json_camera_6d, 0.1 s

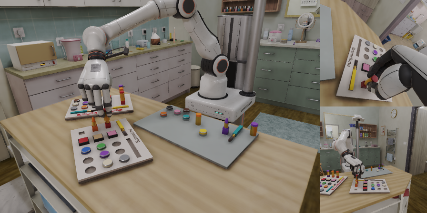R -206 17 811, 3 92 38, 11 38 -92, 10, tips 21 52 176, 33 82 177, 8 84 178, -15 61 80, -31 60 72. Base. Camera 421, -3 -91 -40
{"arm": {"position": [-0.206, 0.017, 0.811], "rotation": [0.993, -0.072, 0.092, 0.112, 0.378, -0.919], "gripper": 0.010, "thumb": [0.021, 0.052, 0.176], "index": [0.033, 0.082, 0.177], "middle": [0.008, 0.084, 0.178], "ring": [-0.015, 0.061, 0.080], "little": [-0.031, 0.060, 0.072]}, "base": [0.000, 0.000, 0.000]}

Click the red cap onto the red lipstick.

{"arm": {"position": [-0.206, 0.021, 0.812], "rotation": [0.993, -0.072, 0.092, 0.112, 0.378, -0.919], "gripper": 0.000, "thumb": [0.024, 0.084, 0.163], "index": [0.030, 0.066, 0.171], "middle": [0.008, 0.067, 0.170], "ring": [-0.014, 0.061, 0.079], "little": [-0.031, 0.060, 0.072]}, "base": [0.000, 0.000, 0.000]}
